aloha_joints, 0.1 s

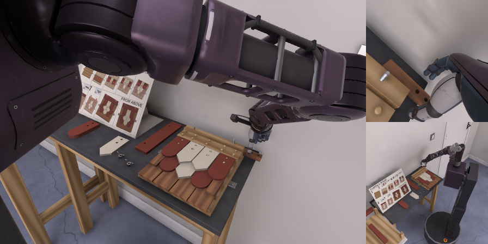R joints 51 72 -85 84 41 -31 63, 475 -446 55, -1 0 -100, 94 -33 -1, 60, tips 12 3 105, 20 75 106, 6 76 105, -8 34 55, -18 33 50. Torso joints 768. Base. Camera -153 -272 475, 86 11 -50, 16 -98 6
[0.888, 1.261, -1.492, 1.458, 0.723, -0.535, 1.092, 0.75, 0.012, 0.003, 0.105, 0.020, 0.075, 0.106, 0.006, 0.076, 0.105, -0.008, 0.034, 0.055, -0.018, 0.033, 0.050, 0.768, 0.000, 0.000, 0.000]

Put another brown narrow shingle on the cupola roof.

[0.881, 1.246, -1.503, 1.448, 0.658, -0.545, 1.203, 0.75, 0.013, 0.003, 0.105, 0.020, 0.075, 0.106, 0.005, 0.075, 0.105, -0.009, 0.034, 0.055, -0.018, 0.033, 0.050, 0.767, 0.000, 0.000, 0.000]
